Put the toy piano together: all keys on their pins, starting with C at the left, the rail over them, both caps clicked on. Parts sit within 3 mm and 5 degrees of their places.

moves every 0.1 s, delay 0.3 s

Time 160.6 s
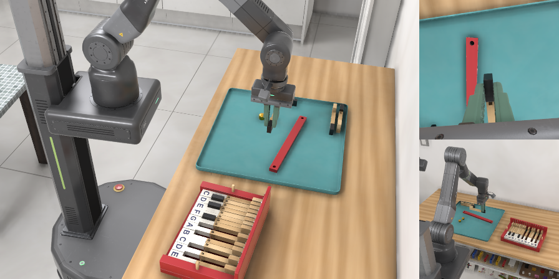C539 R536713519500600501409500541011e484585551

R471500454500529500500
R471500454499529501500
R471500454499529501500
R472501454500528500500
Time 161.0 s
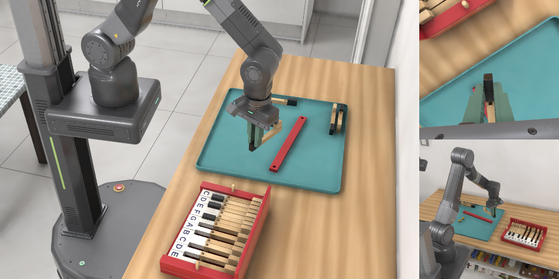C539 R522713496501600500440500580011e479585540

R471502454500528500500
R471503454499529500500
R471504455499529500500
R472503456499528500500
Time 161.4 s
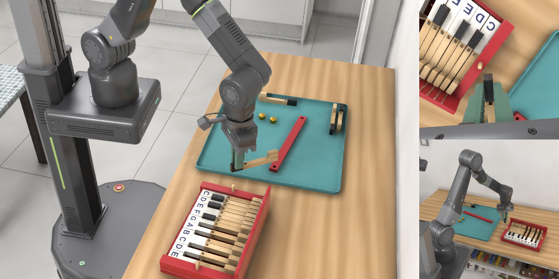C539 R511714477500600501475499597011e474587528

R473503459499526500500
R478501465500522500500
R483500474500516500500
R489499485499510501500
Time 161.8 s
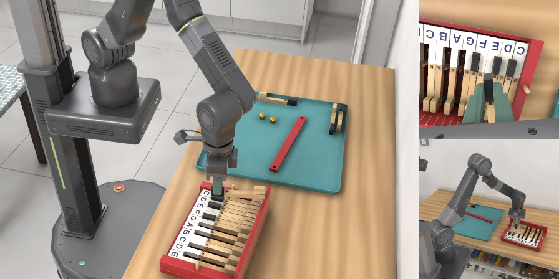C539 R499716457500600500518500598011e470591516

R496499495
R499499500500501500500
hold
hold
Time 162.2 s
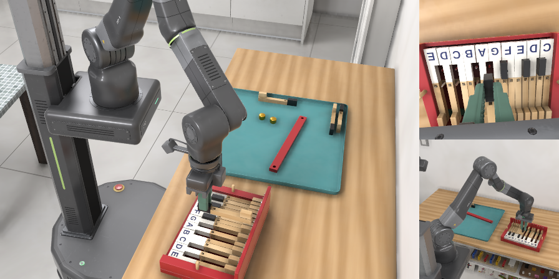C539 R494716449500600500534500594011e468593511

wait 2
R500499502
R500499503
R500499503
hold
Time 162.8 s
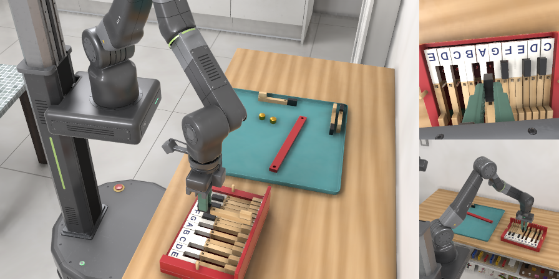C539 R494716449500600500534500594011e468593511

hold
R499508501
R499516502500499500500
R499517501
R499513501
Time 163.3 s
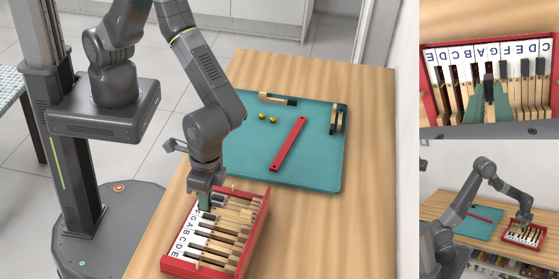C539 R494716450500600500534500594011e468594511

R499512501
R500510501
R500508501
R499508501
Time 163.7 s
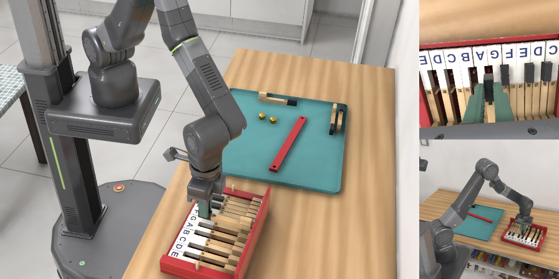C539 R494724450500600500533500594011e471597508

R499509501
R499509501
R500508501
R500507501
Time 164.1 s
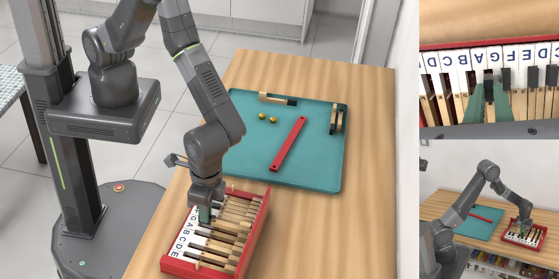C539 R494728450500600500534500594011e472600506

R499506501
R499505501
hold
R500500501
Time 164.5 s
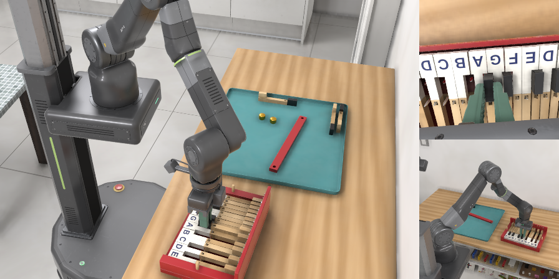C539 R494732450500600500534500594011e473602505

hold
hold
R499499501500500500510
R499499501500500500506
hold
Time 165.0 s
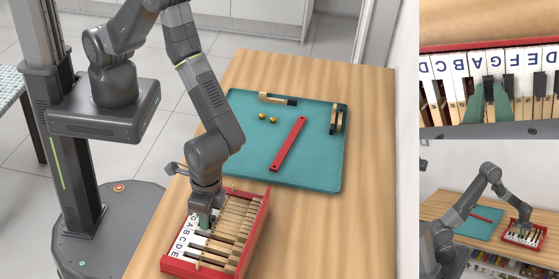C539 R494733450499600500534500594011e473602504

hold
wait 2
R500493501
R500482501
R500474503499497499500
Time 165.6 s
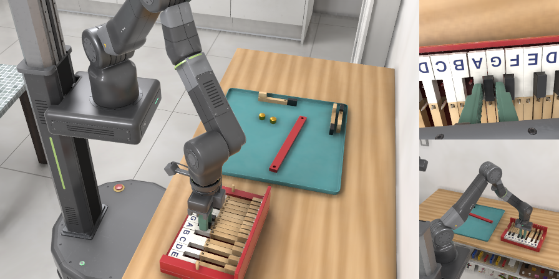C539 R494733450500600500534500594017e473602504

R501471507500491499500
R507473516500483500500
R514477529500477500500
R520484541500473500500
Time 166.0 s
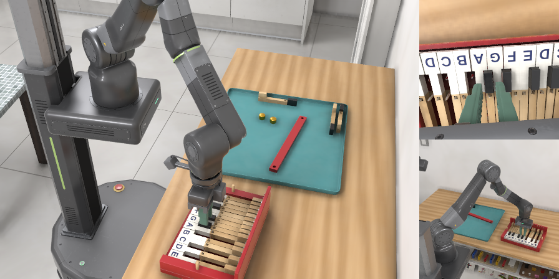C539 R495724451500600500528500596017e470596509

R522491547500471500500
R524496548500470500500
R524498549500469500500
R523499549500469500500
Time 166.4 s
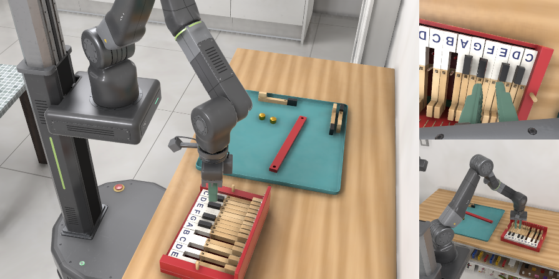C539 R503717467500600500488500599017e472589521

R523499549500470500500
R524499549501470500500
R524499549501470500500
R523499549500470500500
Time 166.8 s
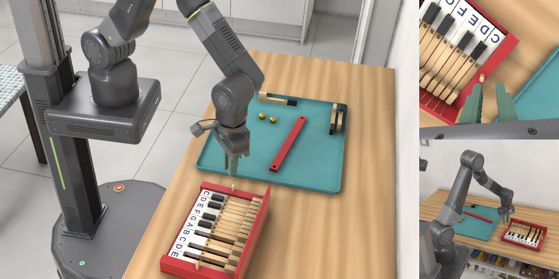C539 R512716486500600499449501586017e477586534

R523499549500470500500
R523499549501470500500
R524499549501470499500
R524499548501470499500
